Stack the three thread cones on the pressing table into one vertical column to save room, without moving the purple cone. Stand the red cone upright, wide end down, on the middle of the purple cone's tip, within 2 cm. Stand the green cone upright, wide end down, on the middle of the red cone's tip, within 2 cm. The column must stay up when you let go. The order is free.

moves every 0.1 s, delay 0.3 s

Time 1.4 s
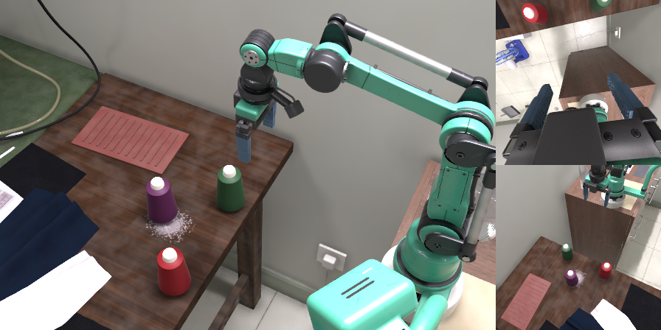C550 R504681412500600500547500588076

hold
R498503499
R495508498501500501500
R489518495502499503500
R482528493503498506500
R476537490504497509500
R473541489505497511500
R471544489506496512500
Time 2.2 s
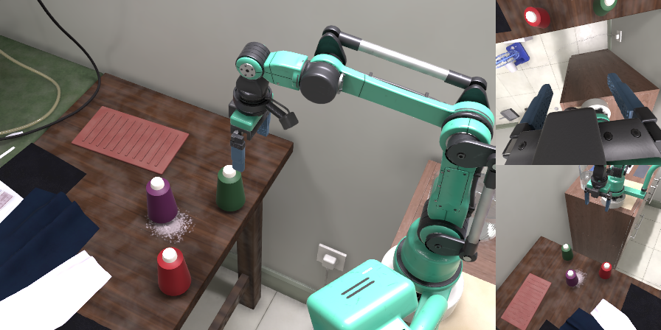C550 R500687411497600502546500589076

R470543489506496513500
R470543488506496515500
R470543488506496515500
R472542489505496513500
R472542489505496512500
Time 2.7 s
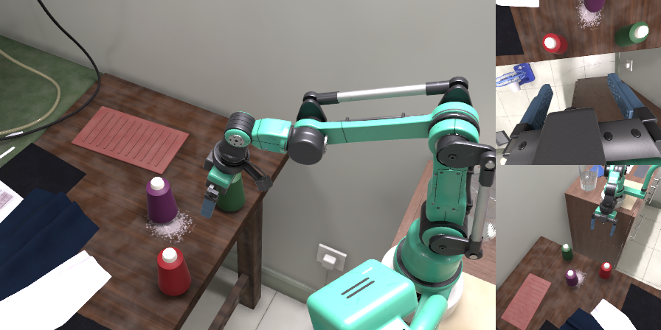C550 R485710405475596511540500592076

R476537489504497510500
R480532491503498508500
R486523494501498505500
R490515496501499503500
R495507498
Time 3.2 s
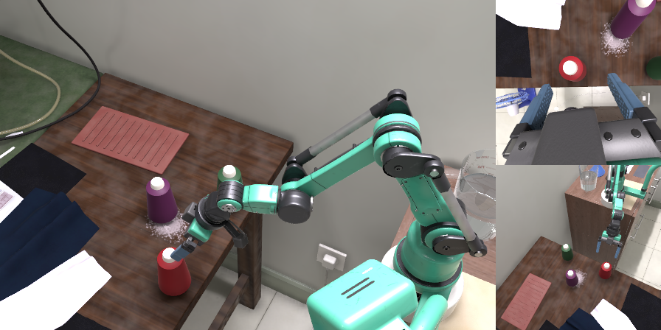C550 R470732399453586517534500594076

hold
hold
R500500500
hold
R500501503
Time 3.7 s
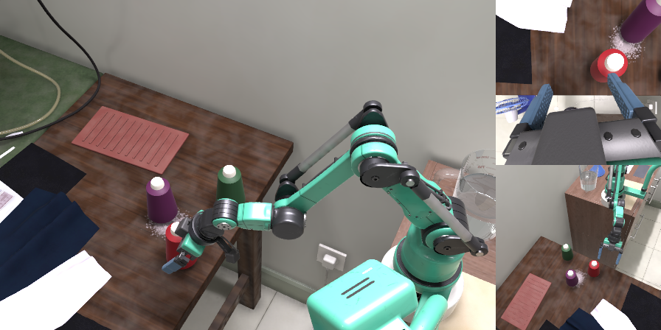C550 R467738397449584518533500594076

R501502508
R502503517500499500500
R502505526500498500500
R502508529500497500500
R500512528
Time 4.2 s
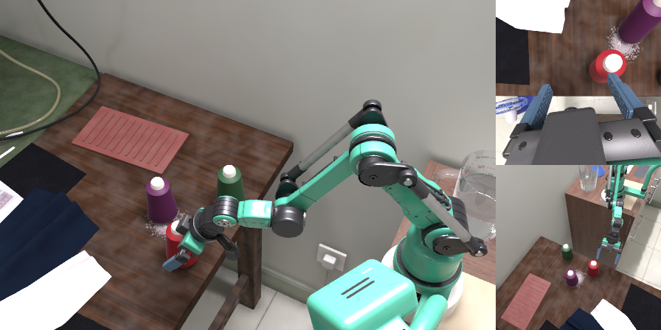C550 R467738400449584518533500595076

R496518522500499500500
R493524514500499500500
R491524507
R492520503
R494516501
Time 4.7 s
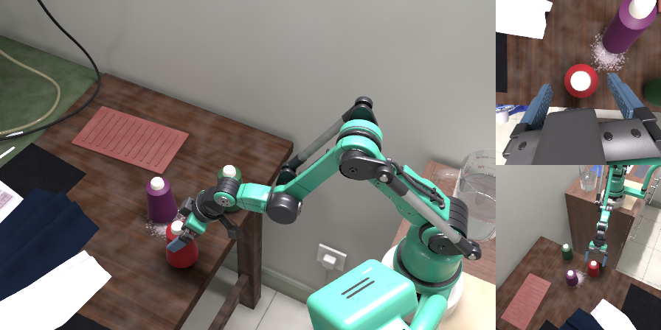C550 R466745413448584516529500596076

R496510501
R497505501
hold
hold
R500499499500500500460
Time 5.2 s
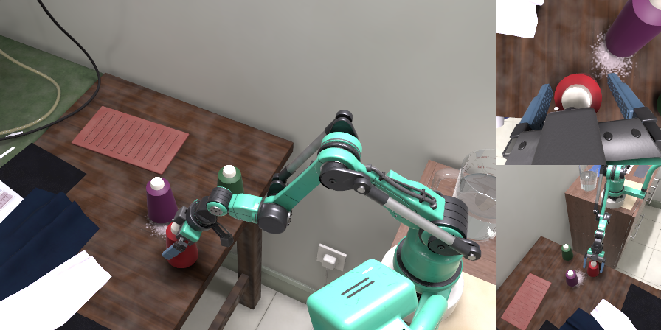C550 R463754415448584516529500596076

R500500500500500500460
R500500500500500500460
hold
R500500500500500500460
R500500500500500500490
R500500500500500500490
R500500500500500500490
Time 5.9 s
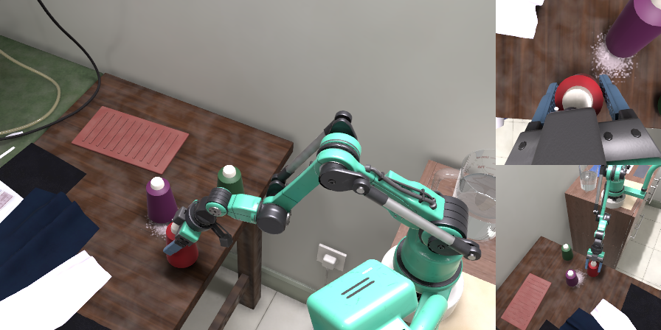C550 R463754415448584516529500596054

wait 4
R500495500
R500489500
R501479500
R501469500
R500461501
R498458503500501500500
R496458510500503500500
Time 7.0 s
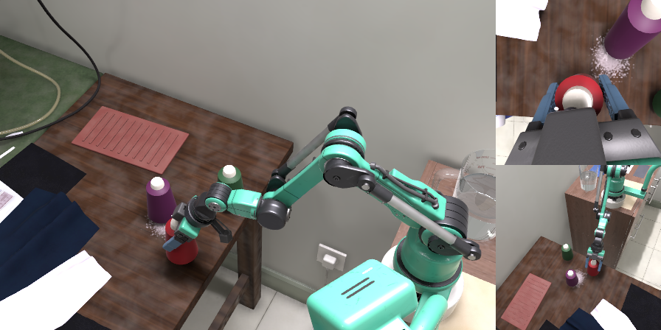C550 R463749415449584516529500596054

R492461518500505501500
R488465527500506501500
R485471534500507500500
R484481537500507500500
R484489538500506501500
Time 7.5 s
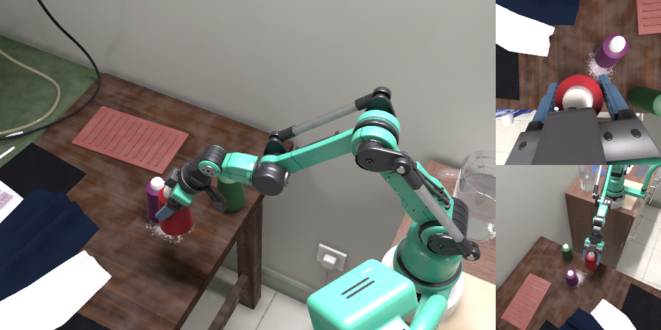C550 R461728419449584517533500595054

R485498533500504501500
R488504525501503500500
R492505517501502500500
R496504510
R498503504
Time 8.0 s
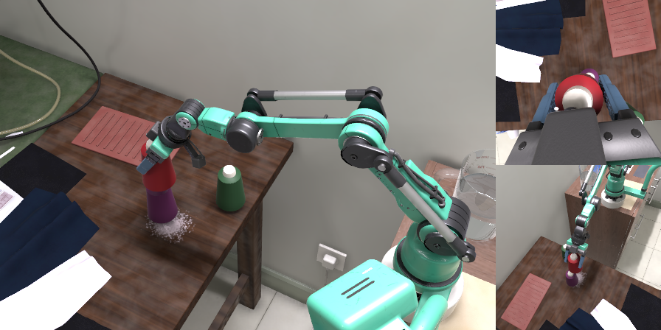C550 R452719438451584522543501590054

hold
hold
hold
R500504500
R501509500
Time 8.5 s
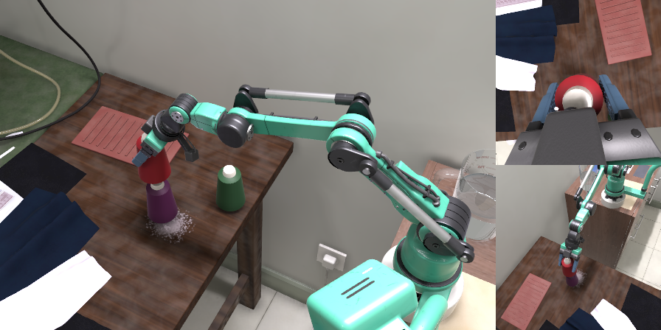C550 R450721443452584524544500590054

R501510500
R500509500
R500507499
R500504499
R500502500
R500502500
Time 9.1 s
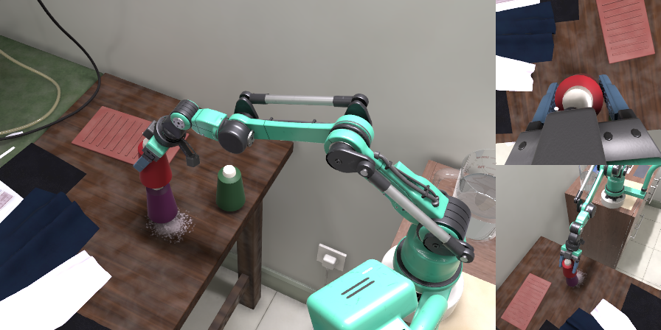C550 R450725443452584524544500590054

hold
hold
R500501500500500500522
hold
hold
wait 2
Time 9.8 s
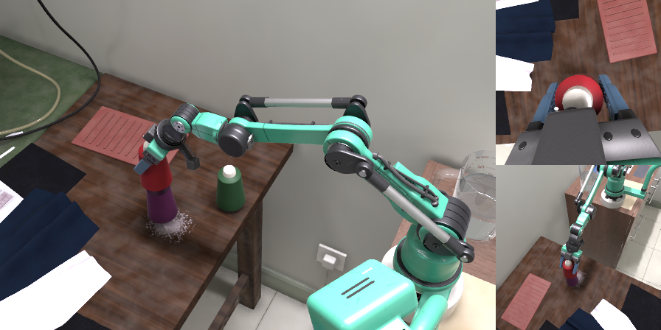C550 R450726442452584524544500590054

hold
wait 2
R503495499
R507489497
R516485492
R526485489500501500500
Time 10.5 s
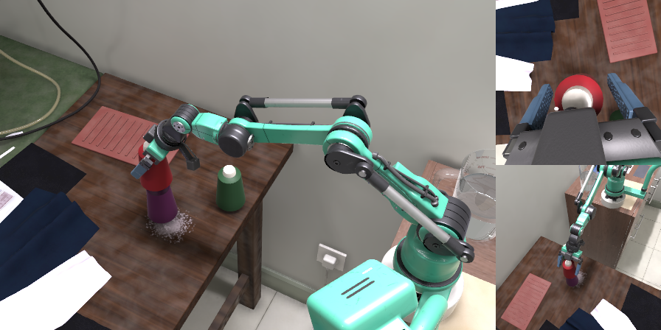C550 R450726442452584524544500590076

R537492489500503501500
R546501491500505502500
R549510497501507502500
R548517504502509502500
R546522510502509502500
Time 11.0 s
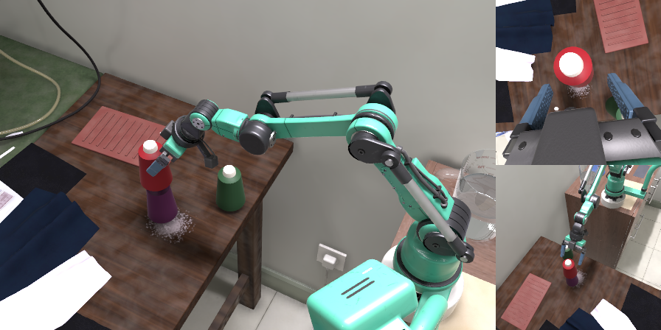C550 R461720438451584525546500589076

R540524515502508502500
R532524516501507502500
R523521513501505501500
R515516509
R508511505500501500500
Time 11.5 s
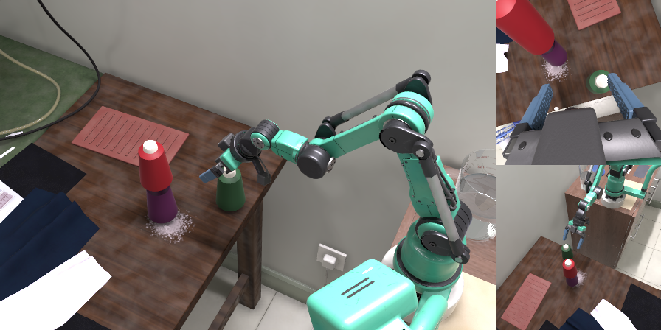C550 R486729441452580535558500581076

R504506503500501500500
hold
R500500500
hold
hold
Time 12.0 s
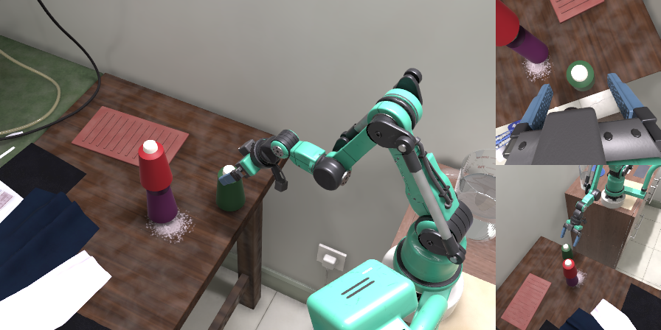C550 R494737445452579538562500578076

R498504501
R496509503
R493516506
R491522508
R490525508
R491524508
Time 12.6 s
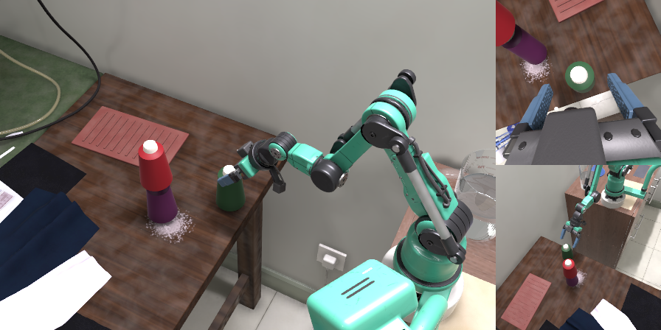C550 R493740446453579538562500578076

R492520507
R493516505
R495511503
R498506502
R499502501
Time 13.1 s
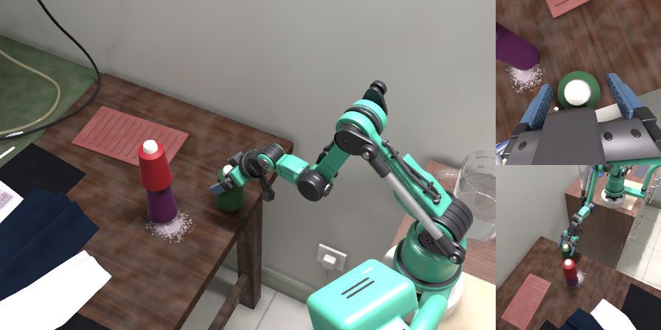C550 R488752451453579538563500578076

hold
hold
R500500500500500500460
R500500500500500500460
R500500500500500500460
R500500500500500500460
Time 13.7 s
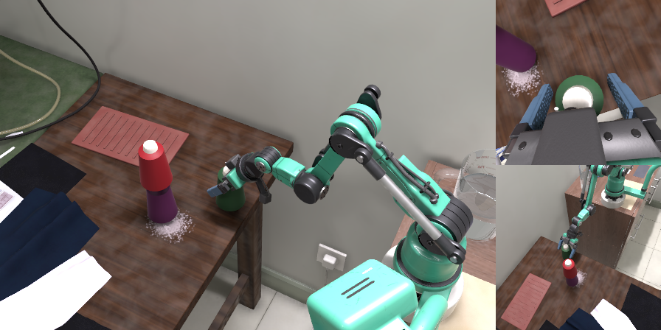C550 R487754451453580538563500578076

R500500500500500500490
R500500500500500500490
R500500500500500500490
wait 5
R500495500501500500500
R500488500
R500477500
R500466499
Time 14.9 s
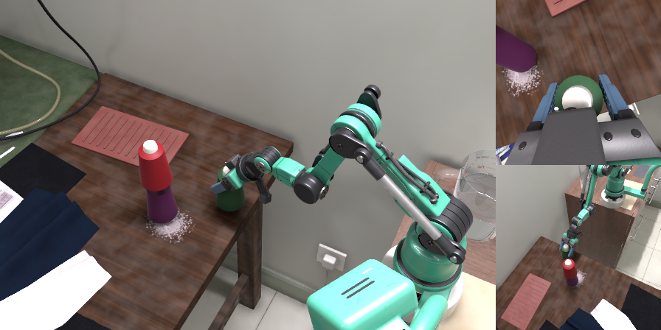C550 R487754451453580538563500578053

R500457499500499500500
R498452499500498500500
R494451499500497500500
R490451497500497500500
R486453496501496500500
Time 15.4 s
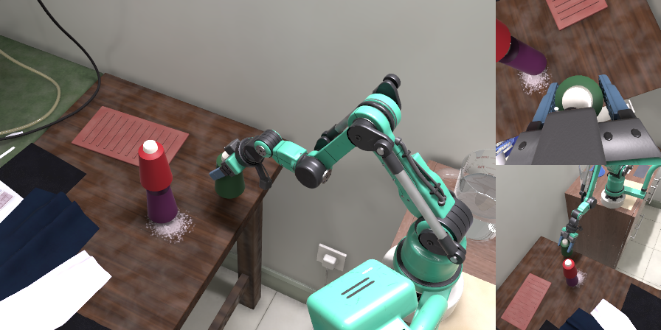C550 R487739451453579538562500578053

R482453496501495501500
R478456495500494501500
R475457494500494500500
R471461493500495500500
R466465492500495501500
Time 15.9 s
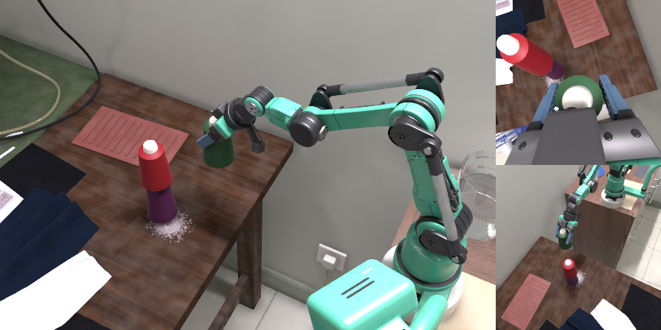C550 R481713449450579535556499583053

R461472491500495501500
R461481491500496500500
R464491492500496500500
R470499494
R480503496
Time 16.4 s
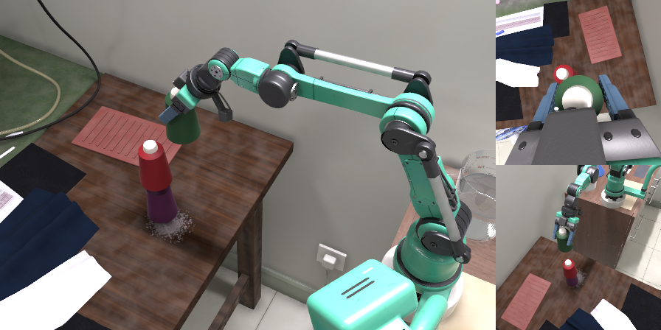C550 R464693445447580529548500588053

R489504498501499501500
R495503499
R499501500500500500500
R500500500
hold
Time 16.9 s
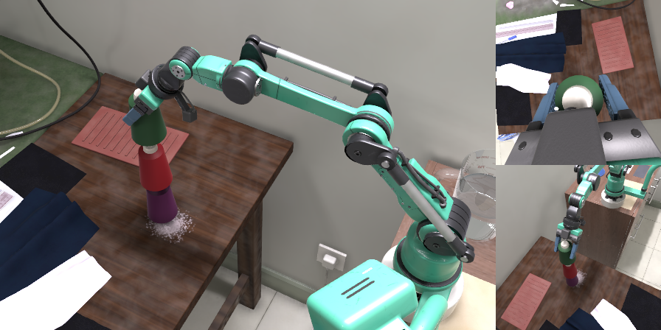C550 R450692442446580527545500589053

R500500500
R500504501
R500508501
R501509501
R501508501
R500506500
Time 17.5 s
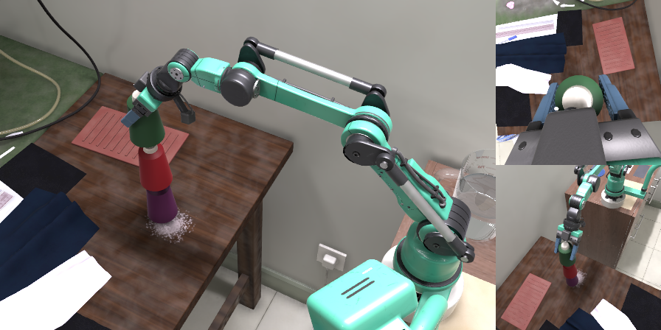C550 R449693442446579527544499590053

R500504500
R500503500
R500502500
hold
hold
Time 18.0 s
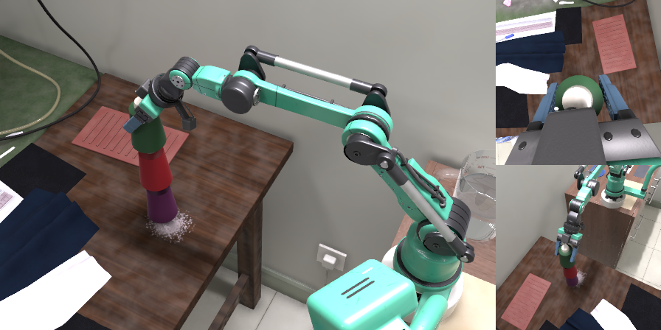C550 R450697442446579527544499590053

hold
R500501500
hold
R500500500
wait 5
R500500500500500500523
hold
hold
hold
hold
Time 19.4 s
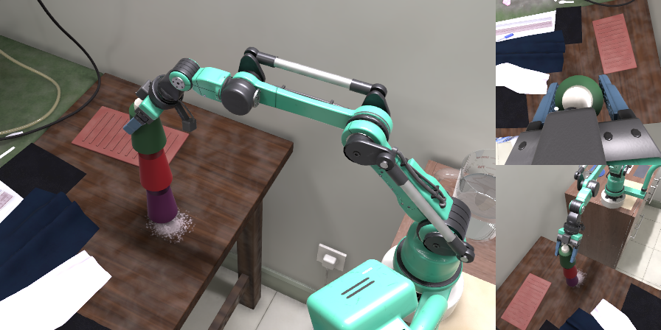C550 R450698442446579527544499590053

hold
R501499500
R502496499
R504491498
R508483496
R512474494
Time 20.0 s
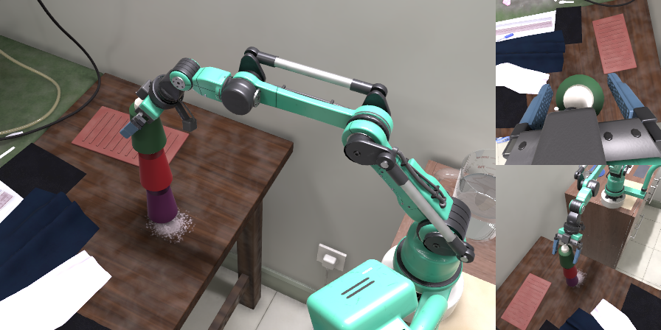C550 R450697442446579527544499590076

R515466492
R518462491
R517465492
R514469493
R510479495
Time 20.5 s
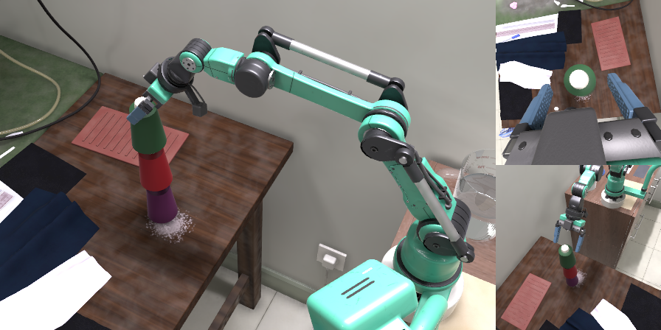C550 R456684439446579527544499590076

R506488497
R502494499
hold
hold
hold
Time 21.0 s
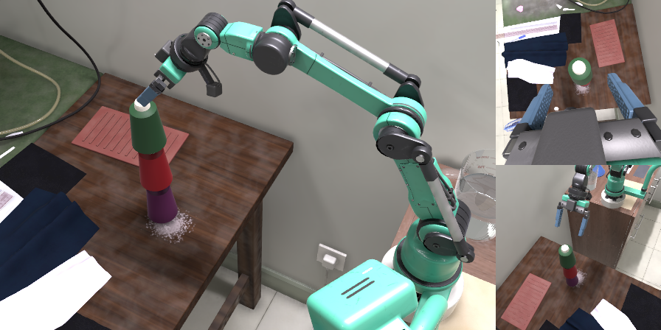C550 R462672437446579527544499590076

hold
hold
hold
hold
hold
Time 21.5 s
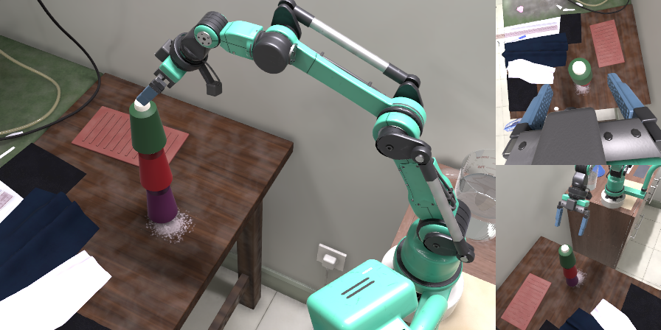C550 R461672437446579527544499590076

hold
hold
hold
hold
hold
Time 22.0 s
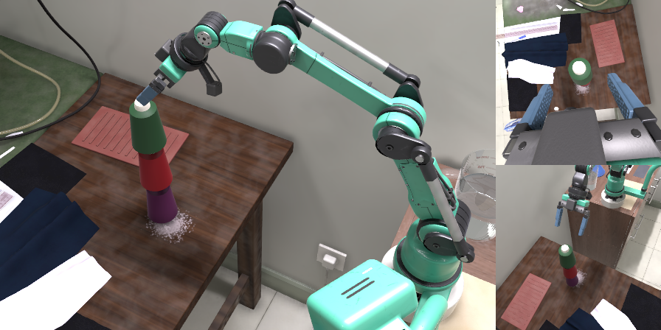C550 R461672437446579527544499590076

done
